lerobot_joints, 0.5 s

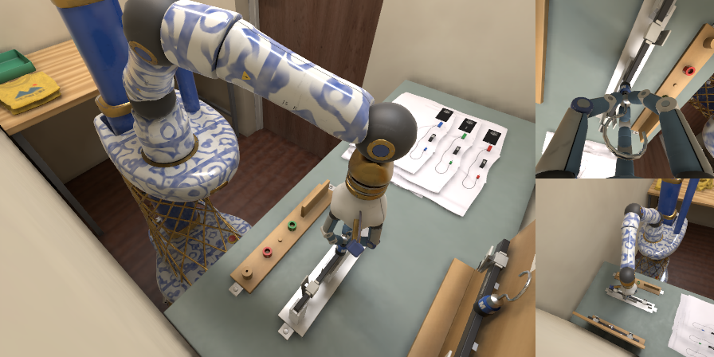R joints 13 42 38 77 -26 70 -155, 595 89 125, 0 -1 -100, -100 -2 0, 10, tips 0 -12 146, 12 7 146, -12 7 146. Torso joints 516. Base. Camera 710 -205 613, -50 44 -75, 68 74 -2
{"j1.pos": 13.0, "j2.pos": 42.0, "j3.pos": 37.5, "j4.pos": 76.6, "j5.pos": -26.2, "j6.pos": 70.1, "j7.pos": -154.9, "grip.pos": 7, "thumb_x.pos": 0.0, "thumb_y.pos": -12.0, "thumb_z.pos": 145.7, "index_x.pos": 12.2, "index_y.pos": 6.6, "index_z.pos": 145.8, "middle_x.pos": -11.5, "middle_y.pos": 6.6, "middle_z.pos": 146.1, "t1.pos": 515.7, "forward.pos": 0.0, "left.pos": 0.0, "turn_left.pos": 0.0}

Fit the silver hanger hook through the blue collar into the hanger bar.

{"j1.pos": 13.0, "j2.pos": 42.2, "j3.pos": 37.3, "j4.pos": 78.0, "j5.pos": -26.5, "j6.pos": 68.6, "j7.pos": -154.4, "grip.pos": 0, "thumb_x.pos": 0.0, "thumb_y.pos": -0.1, "thumb_z.pos": 139.4, "index_x.pos": -3.8, "index_y.pos": -0.4, "index_z.pos": 136.8, "middle_x.pos": 4.5, "middle_y.pos": -1.4, "middle_z.pos": 136.1, "t1.pos": 515.7, "forward.pos": -0.1, "left.pos": 0.0, "turn_left.pos": 0.0}
